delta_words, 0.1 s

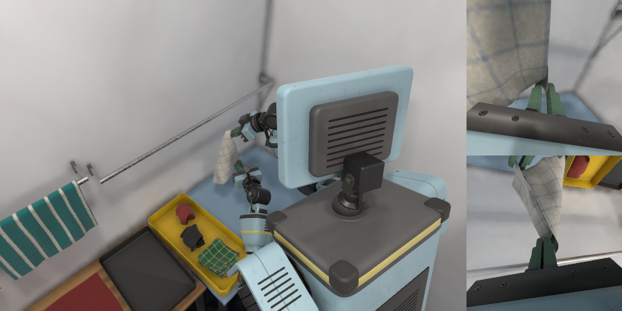R 9 714 849, -70 65 30, -35 6 -94, 2. L 42 903 875, -36 12 93, 93 -1 36, 11. Base. Camera 1099, 2 70 72, 100 -2 0

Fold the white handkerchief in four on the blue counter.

R right 0 open 1 L away 2 close 3 B500500500
